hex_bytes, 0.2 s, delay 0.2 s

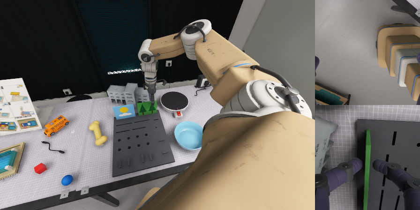R -34 502 528, 0 100 0, 23 0 -97, 13, tips 0 -15 146, 0 15 146. L -522 240 -108, 0 100 0, 64 0 77, 126, tips 0 75 146, 0 -74 147. Base. Head -50 45. Camera 1375, 0 71 71, 100 0 0

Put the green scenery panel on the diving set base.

800800800800800800FE38008248008007E2801800800800800800800000800800800800800800800800800800800
